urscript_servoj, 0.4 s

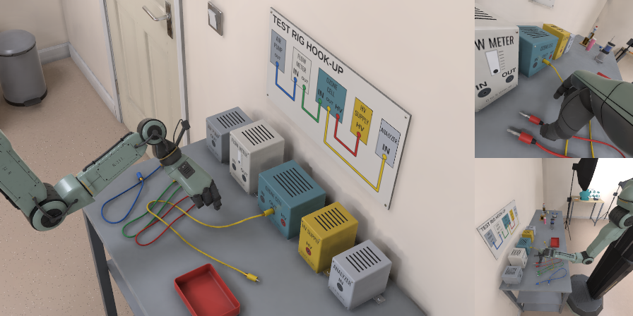R joints 0 11 100 -35 -91 82, 620 -111 45, 26 3 -96, 11 -99 0, 47, tips 20 10 148, 20 102 150, 8 52 89, -13 48 79. Torso joints 732. Base. Camera -99 -1202 1366, 45 59 -67, 80 -60 1
servoj([-0.0045, 0.1954, 1.7430, -0.6147, -1.5947, 1.4304])
rq_move(150)
set_thumb([0.020, 0.010, 0.148])
set_index([0.020, 0.102, 0.150])
set_middle([0.008, 0.052, 0.089])
set_ring([-0.013, 0.048, 0.079])
set_torso([0.732])
set_base([0.000, 0.000, 0.0000])

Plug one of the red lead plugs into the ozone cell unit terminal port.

servoj([-0.0092, 0.2313, 1.6647, -0.6155, -1.5626, 1.4581])
rq_move(151)
set_thumb([0.020, 0.011, 0.148])
set_index([0.020, 0.101, 0.150])
set_middle([0.008, 0.053, 0.089])
set_ring([-0.013, 0.049, 0.079])
set_base([0.000, 0.000, -0.0002])
